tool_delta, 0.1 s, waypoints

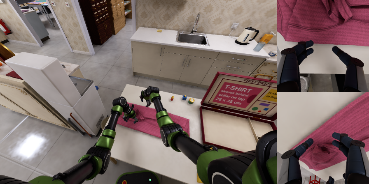R 61 834 591, 0 100 0, 67 0 -74, 50, tips 0 -34 145, 12 33 146, -12 33 146. L -63 834 410, 0 100 0, 94 0 -35, 50, tips 0 34 145, 12 -33 147, -12 -33 147. Base. Head -6 49. Camera 937, 0 75 66, 100 0 0

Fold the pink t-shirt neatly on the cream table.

R500500500500500501499t500500500i500500500m500500500 L500500500500500499499i500500500m500500500 B512490532
